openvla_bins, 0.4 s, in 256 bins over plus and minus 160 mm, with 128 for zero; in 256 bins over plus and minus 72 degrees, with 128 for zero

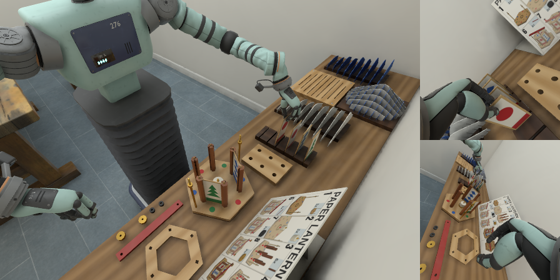R -261 154 424, 7 67 74, 99 -11 1, 16, tips 13 20 104, 13 60 105, 5 36 62. L 287 -83 774, 6 67 74, -72 -48 50, 0, tips 12 -34 105, 17 -45 105, 3 -46 105. Base. Camera 689, -7 -67 -74

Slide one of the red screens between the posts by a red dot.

128 128 128 128 128 128 50 128 128 128 128 128 128 128 128 128 128 125 125 128 128 128 0 128 128 128 128 129 128 129 130 128 128 128 128
